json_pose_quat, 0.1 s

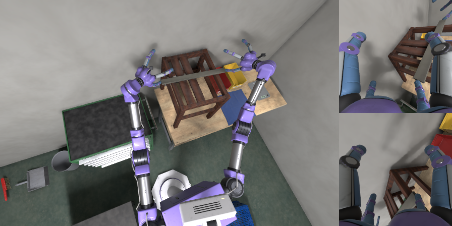R 807 -686 482, 86 5 -51, -45 56 -70, 195, tips 0 -110 179, 110 0 179, 0 110 179, -110 0 179. L 883 -102 497, 53 -79 -32, -67 -62 41, 195, tips 0 110 179, 110 0 179, 0 -110 179, -108 0 179. Camera 280 141 1355, 30 -22 -93, -39 -92 9
{"right": {"position": [0.807, -0.686, 0.482], "rotation": [0.447, -0.421, 0.760, -0.213], "gripper": 0.195, "thumb": [0.000, -0.110, 0.179], "index": [0.110, 0.000, 0.179], "middle": [0.000, 0.110, 0.179], "ring": [-0.110, 0.000, 0.179]}, "left": {"position": [0.883, -0.102, 0.497], "rotation": [0.381, 0.783, -0.212, 0.443], "gripper": 0.195, "thumb": [0.000, 0.110, 0.179], "index": [0.110, 0.000, 0.179], "middle": [0.000, -0.110, 0.179], "ring": [-0.108, 0.000, 0.179]}}

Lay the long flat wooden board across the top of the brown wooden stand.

{"right": {"position": [0.811, -0.680, 0.478], "rotation": [0.459, -0.403, 0.766, -0.200], "index": [0.109, 0.000, 0.179], "middle": [-0.016, 0.122, 0.171], "ring": [-0.109, 0.000, 0.179]}, "left": {"position": [0.882, -0.110, 0.493], "rotation": [0.398, 0.777, -0.193, 0.448], "ring": [-0.101, 0.012, 0.181]}}
